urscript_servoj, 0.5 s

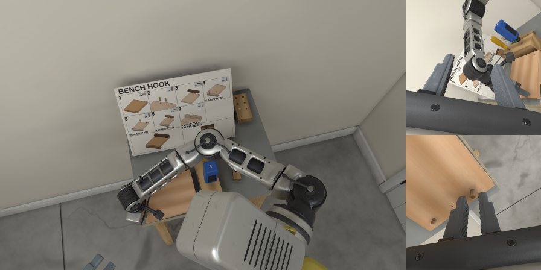R joints 85 1 -106 70 91 -78 47, 459 26 54, -2 -7 -100, -39 92 -6, 16. L joints 25 73 -23 104 164 -70 27, 382 217 322, 0 -100 0, -35 0 -94, 52. Torso joints 469. Base. Camera 120 143 1253, 26 -36 -90, -81 -58 0
servoj([1.4915, 0.0248, -1.8462, 1.2260, 1.5806, -1.3549, 0.8134]) # right
rq_move(217) # right
servoj([0.4392, 1.2808, -0.4050, 1.8135, 2.8572, -1.2267, 0.4705]) # left
rq_move(134) # left
set_torso([0.469])
set_base([0.000, 0.000, 0.0000])

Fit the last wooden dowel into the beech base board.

servoj([1.4795, -0.0158, -1.8278, 1.1247, 1.6388, -1.4255, 0.7386]) # right
rq_move(255) # right
set_base([0.000, 0.000, -0.0001])
